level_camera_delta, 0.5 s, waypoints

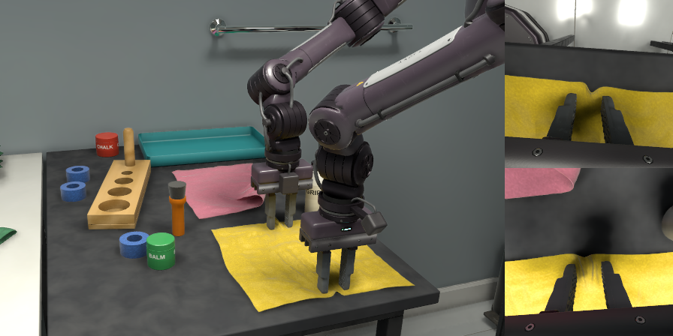R 65 474 981, 0 100 1, 95 0 32, 27. L 142 474 761, 0 100 0, -95 0 -32, 27. Base. Camera 487, 1 35 94, 100 -2 0

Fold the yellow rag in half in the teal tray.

R501503499499500500477 L499503501500499501482 B500500500
